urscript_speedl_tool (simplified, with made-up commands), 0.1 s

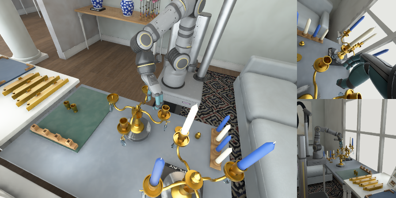R 42 382 374, -4 100 -1, 47 1 -88, 39, tips 12 14 104, 20 65 105, 5 65 105. Base. Camera 656, 5 70 71, 100 -7 0

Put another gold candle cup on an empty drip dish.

speedl(in_tool([-0.217, -0.049, -0.025, 0.03, 0.04, 0.76]), a=5)
rq_move(132)
set_thumb([0.000, 0.000, 0.000])
set_index([0.000, 0.000, 0.000])
set_middle([0.000, 0.000, 0.000])
set_base([0.000, 0.000, 0.00])
